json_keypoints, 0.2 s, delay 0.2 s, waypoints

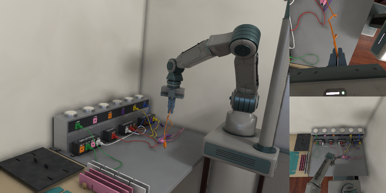R 360 180 249, 1 1 -100, -95 -31 -1, 3. Camera -154 1229 573, 53 -82 -22, -83 -55 8
{"arm": {"points": [359.8, 179.1, 369.4, 371.2, 184.0, 249.5, 349.6, 177.0, 249.3]}}

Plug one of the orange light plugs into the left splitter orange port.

{"arm": {"points": [358.5, 180.7, 370.0, 369.6, 185.3, 250.2, 350.6, 179.1, 249.9]}}
